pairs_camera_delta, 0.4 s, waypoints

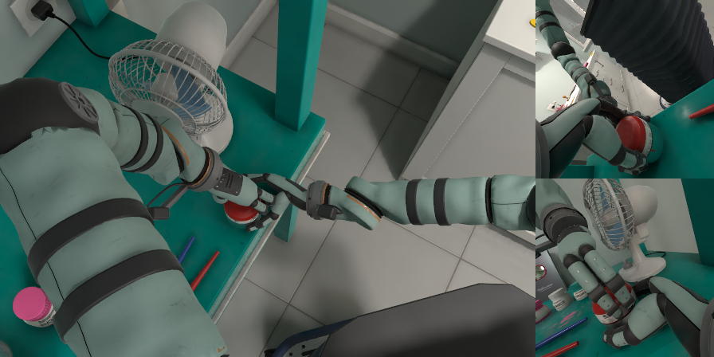R -42 53 868, -83 54 12, -48 -81 34, 56, tips 13 7 104, 18 74 105, 4 75 105. L -42 42 837, 3 28 96, -98 -18 8, 55, tips 12 -5 105, 18 -72 105, 3 -72 105. Camera 844, 0 -38 -92

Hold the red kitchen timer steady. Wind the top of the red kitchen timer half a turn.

R: position x=+1 y=+0 z=+0 rotation rx=-0.1 ry=+0.0 rz=+0.0 grip=-15 thumb thumb_x=+0 thumb_y=+11 thumb_z=-1 index index_x=+0 index_y=-8 index_z=+0 middle middle_x=+0 middle_y=-7 middle_z=-1 | L: position x=-1 y=-1 z=+1 rotation rx=+0.2 ry=-0.3 rz=+0.1 grip=-15 thumb thumb_x=+1 thumb_y=-26 thumb_z=-3 index index_x=-1 index_y=+17 index_z=-2 middle middle_x=+0 middle_y=+9 middle_z=-1
